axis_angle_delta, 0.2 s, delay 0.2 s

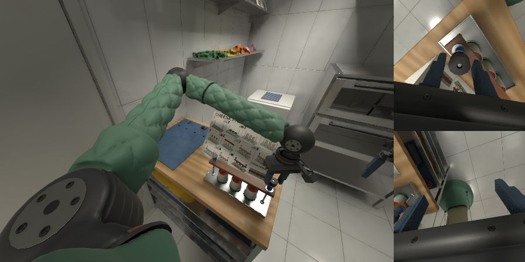R 670 -216 1200, 0 0 -100, 0 -100 0, 110. L 563 45 1084, 0 0 -100, -69 73 0, 42. Base. Head 42 34. Camera 130 57 1541, 61 55 -57, 67 -74 -1

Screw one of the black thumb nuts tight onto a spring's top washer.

right position: 0.0 0.0 0.0; rotation: -1.00 0.01 -0.05 0.1
left position: 0.0 0.0 0.0; rotation: 0.00 0.00 1.00 51.9
base: 0.0 0.0 0.0
